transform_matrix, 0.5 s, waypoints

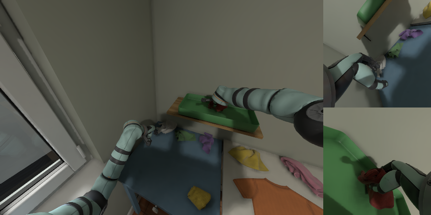R 749 -110 1117, 35 -5 -93, 92 -14 36, 15, tips 13 26 104, 17 54 106, 3 54 106. L 529 218 963, 17 -4 -98, -96 22 -17, 40, tips 13 -13 104, 18 -65 105, 4 -66 105. Base. Head 17 29. Camera 116 28 1457, 80 26 -53, 30 -96 -2
right matrix: 0.152 0.923 0.353 0.749 0.988 -0.142 -0.054 -0.110 0.000 0.357 -0.934 1.117; gripper: 0.015; thumb: 0.013 0.026 0.104; index: 0.017 0.054 0.106; middle: 0.003 0.054 0.106
left matrix: -0.225 -0.960 0.168 0.529 -0.974 0.221 -0.043 0.218 0.004 -0.173 -0.985 0.963; gripper: 0.040; thumb: 0.013 -0.013 0.104; index: 0.018 -0.065 0.105; middle: 0.004 -0.066 0.105
base: 0.000 0.000 0.000
head: 0.300 0.500

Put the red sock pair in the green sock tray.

right matrix: 0.152 0.965 0.212 0.729 0.988 -0.149 -0.031 -0.107 0.001 0.214 -0.977 1.102; gripper: 0.014; thumb: 0.013 0.027 0.104; index: 0.017 0.053 0.105
left matrix: -0.225 -0.960 0.167 0.529 -0.974 0.221 -0.042 0.218 0.004 -0.172 -0.985 0.963; index: 0.018 -0.064 0.105
